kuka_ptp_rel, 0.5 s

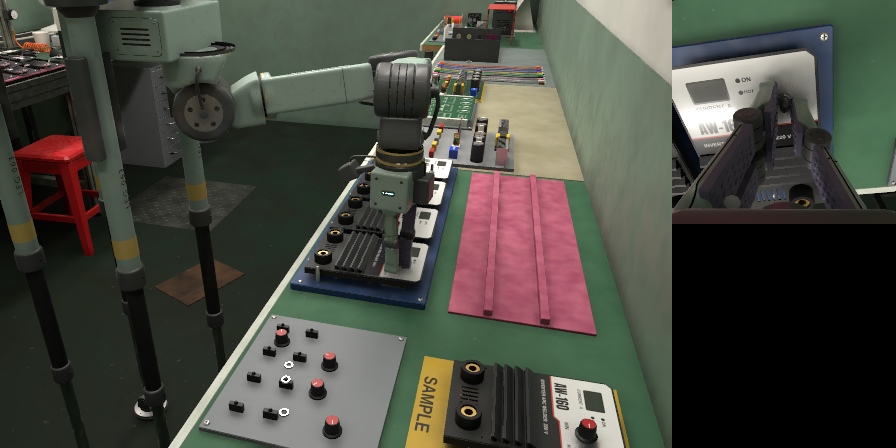R joints -26 96 79 109 81 98 104, 630 -224 852, 0 0 -100, -14 -99 0, 11. Torso joints 576. Base. Camera 735 -927 1264, -24 86 -45, 96 26 0

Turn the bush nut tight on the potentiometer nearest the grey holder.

PTP_REL {A1 -0.58, A2 -0.31, A3 -0.07, A4 -0.10, A5 0.29, A6 0.14, A7 54.73}
GRIP(9.5)
SET_torso({t1 1.0})
